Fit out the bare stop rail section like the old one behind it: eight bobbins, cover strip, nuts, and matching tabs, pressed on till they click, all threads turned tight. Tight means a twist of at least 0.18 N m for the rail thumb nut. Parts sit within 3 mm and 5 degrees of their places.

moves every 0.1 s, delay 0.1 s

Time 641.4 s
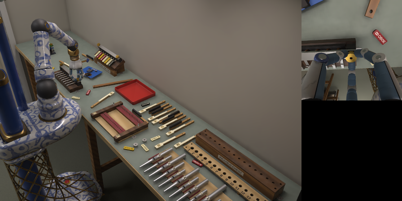C534 R368762713499600500504500400018t500482645i514506645m485509646e344648654

R500499499500509499500i477500489m516480487
R500499499500510500500
R500499499500510500500
R500499500500509500500
R500500500500500500500i477502489
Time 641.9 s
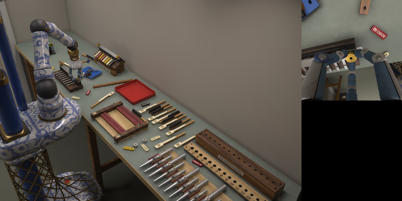C534 R368762712500600500487500401018t500482645i514506645m484509646e342648655

hold
R500499499
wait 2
Rt500514493i481498491m517484488
Rt500507497i492499497m508492496
Rt500499500i500501500m500500501
Ri501501500m499500500
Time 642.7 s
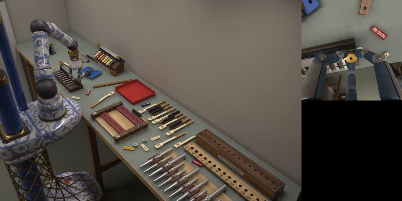C534 R368762713500600500489500401019t500482645i514506645m484509646e342648655

Rt500499500i501502500m498500500
R500500500t500499499m498500499
Rt500497500i502503500m496501500
Rt500493500i507506500m495503500
hold
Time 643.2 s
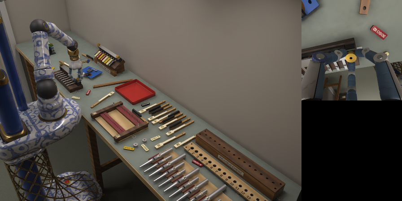C534 R368762712500600500489500401026t500478646i517509646m481511646e342648655

Rt500496501i505504501m497502500
hold
R500494500
R500487500
R500483500
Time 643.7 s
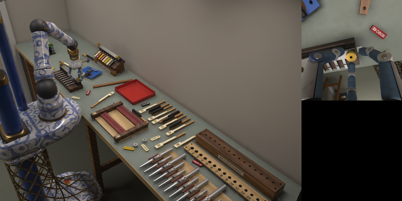C534 R368760712500600500489500401038t500473647i523513647m477513646e342648654

R500483500
R500489500
R500496500
hold
hold
hold
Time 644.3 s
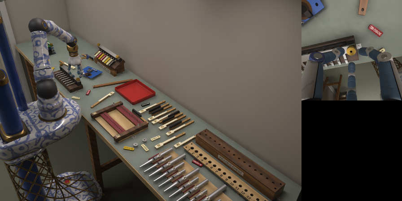C534 R368755712500600500489500401038t500473647i523513647m477513646e342645651

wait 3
Rt500506502i507504500m505497501
Ri511507502
Rt500506502i511507502m505497501
Rt500508500i512507502m505497501
Rt500510499i512507501m505497501
Rt500511498i512507501m505497501
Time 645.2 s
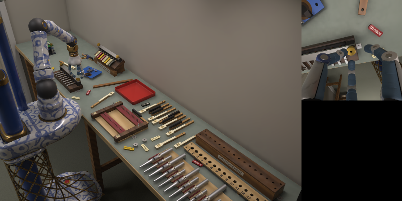C534 R368755712500600500489500401037t500482649i536521649m483510648e342645651

Rt500508498i512507500m506497500
Ri512507499m507496498
Ri512507499m507496498
Ri512507498
Ri510506498
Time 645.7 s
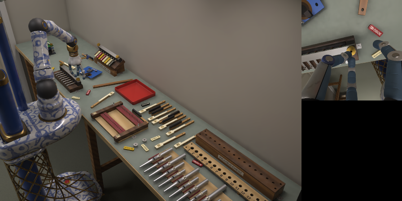C534 R368755712500600500489500401038t500492647i554532649m491505647e342645651

Ri509505498
R501499500i507504499
R506496495
R513493488500499500500
R524495477500497500500
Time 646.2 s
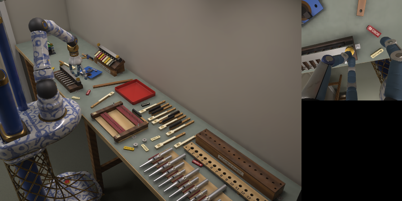C534 R370753711500600500489500401046t500492647i566538647m492504647e343645650

R533499469500493500500
R538502465500484500500
R539502463499474500500
R539502463499466500500
R540502463500460500500
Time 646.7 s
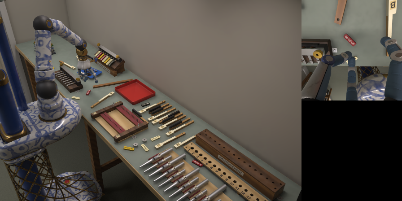C534 R389754693500600500520500402046t500492647i566539647m492504647e352639642

R539502464500459500500
R539502464499458500500
R539503464499457500500
R539502464500457499500
R539502463500458499500
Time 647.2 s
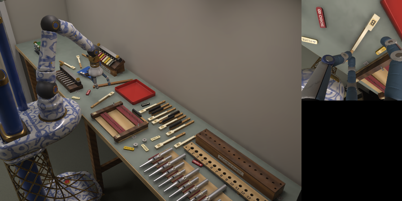C534 R410755672499600500584501446046t500492647i566539647m492504647e366636634

R539502464500458500500
R540503464499457500500
R539503464499457500500
R538502463500457500500
R540502463500457500500
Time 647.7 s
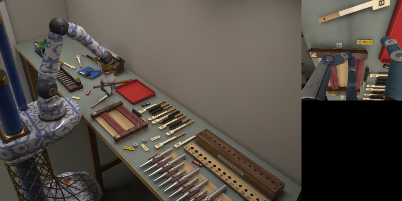C534 R431756652499600500597501523046t500492647i566539647m492504647e378637628

R539503464500458500500
R540503464500457500500
R540502463500456499500
R540502463500456499500
R539503463500457500500
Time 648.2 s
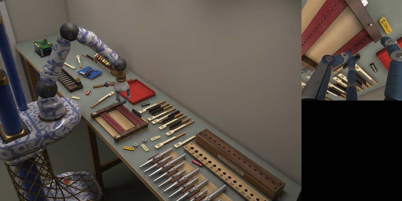C534 R453758631499600500549500587046t500492647i566539647m492504647e393641620

R539503464500458500500
R539502464500458499500e525514481
R539502463500457499500e525516480
R539503464500458500500
R540503463501457500500
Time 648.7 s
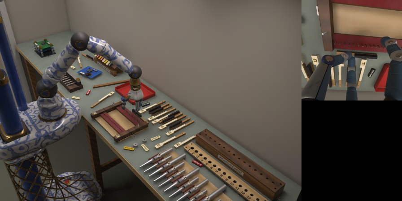C534 R474759610499600499471500596046t500492647i566539647m493504647e407649609

R539503464501459499500
R539502464500462499500
R539502464500469499500
R539504465500477499500
R536508467500487499500
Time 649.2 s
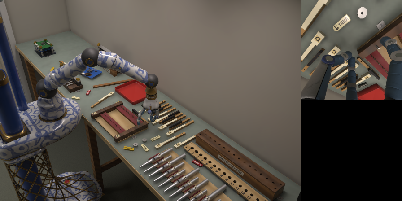C534 R496761589498600500417499556046t500492647i566539647m493504647e421663594

R532513471
R520517482
R509519494500500499500
R502512500
hold
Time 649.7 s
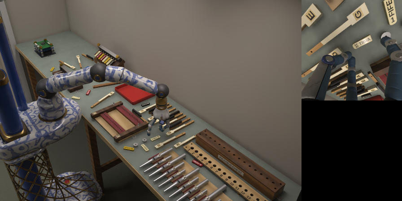C534 R507769579499600500413499549046t500492647i566539647m493504647e430682587

hold
hold
hold
hold
R500508500
R499516500
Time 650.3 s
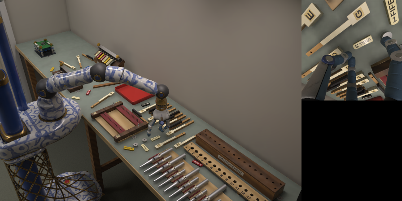C534 R507769579499600500413499550046t500492647i566539647m493504647e430682587

R499519500
R499518500500501499500
R500514500
R500509500
R500504500
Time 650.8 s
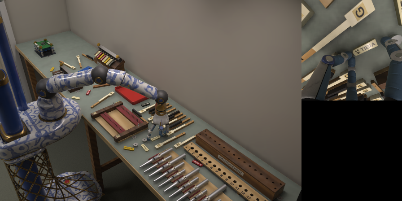C534 R507778579500600500414500550046t500492647i566539647m493504647e432686587

hold
hold
hold
R500501500m501499499
hold
R500500500
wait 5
Ri497498500
Ri491495502
Ri491495502
